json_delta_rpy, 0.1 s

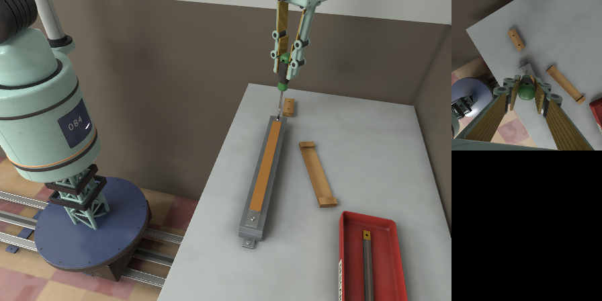R 770 97 217, 0 0 -100, 82 -58 0, 32. Camera 815 -641 600, -20 70 -68, 96 27 -1

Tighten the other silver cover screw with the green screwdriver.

{"arm": {"position": {"x": -0.1, "y": 0.1, "z": 1.0}, "rotation": {"roll": -0.1, "pitch": 0.4, "yaw": 2.7}, "grip": 0.00}}
